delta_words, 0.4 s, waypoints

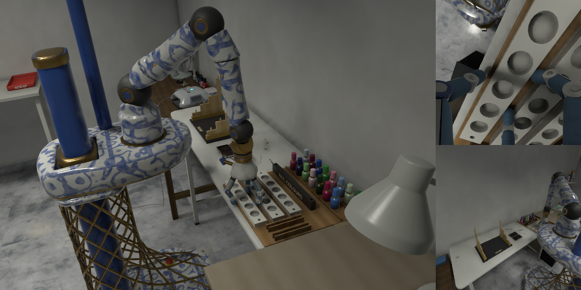R 28 752 1052, 0 100 0, 95 0 32, 71, tips 0 -44 147, 38 22 147, -38 22 146. Base. Camera 778, -4 46 89, 100 9 0

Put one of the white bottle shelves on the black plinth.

R right 0 tipaway 0 close 17t500511500i491495500m509495500
